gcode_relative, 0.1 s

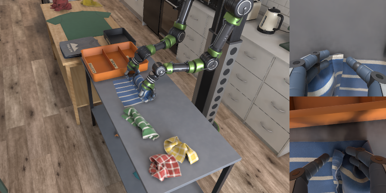R 583 -118 31, 0 -21 -98, -100 -1 0, 37, tips 0 -26 146, 12 24 146, -12 32 147. L 581 150 31, 0 0 -100, 100 2 0, 33, tips 0 26 146, 12 -25 146, -12 -25 147. Base. Camera 1146 1202 1083, -35 -67 -65, -91 42 5

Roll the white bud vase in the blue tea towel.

T1 G91 G1 X1.4 Y-0.3 Z4.9 A0.0 B0.0 C0.0 S34.5
T1 M100 (middle) 0.0 -1.4 0.0
T2 G91 G1 X1.6 Y0.9 Z4.7 A0.0 B0.0 C0.0 S33.9
